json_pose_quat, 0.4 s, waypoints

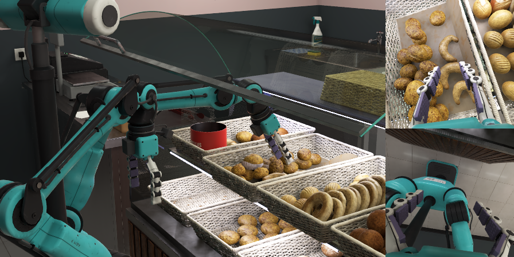R 170 -109 156, 0 0 -100, 0 -100 0, 116. L 725 50 108, 48 -5 -88, -7 -100 1, 49. Camera -374 -1355 725, 46 84 -28, 87 -49 -2
{"right": {"position": [0.170, -0.109, 0.156], "rotation": [0.001, 1.000, 0.000, 0.001], "gripper": 0.116}, "left": {"position": [0.725, 0.050, 0.108], "rotation": [0.016, 0.969, -0.034, 0.246], "gripper": 0.049}}

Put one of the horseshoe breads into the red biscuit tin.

{"right": {"position": [0.171, -0.109, 0.156], "rotation": [0.000, 1.000, 0.000, 0.000]}, "left": {"position": [0.776, 0.051, 0.093], "rotation": [0.007, 0.982, -0.036, 0.184]}}
